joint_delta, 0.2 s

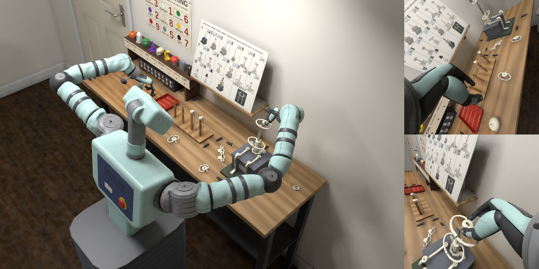R joints 88 49 -46 64 128 -83 39, 638 -117 291, -27 47 -84, 89 46 -3, 11, tips 13 24 104, 13 56 105, 5 38 54. L joints 95 123 -85 114 143 -63 -13, 404 426 250, 0 -1 -100, -82 57 0, 14, tips 13 -21 105, 13 -58 106, 6 -37 62. Torso joints 211. Base. Camera -436 -876 1409, 50 54 -68, 74 -67 1

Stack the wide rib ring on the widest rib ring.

R495503503510500507503489t500505499i501495498m500500500 L500500500500500500500499t500500500i500500500m500500500 B500500500
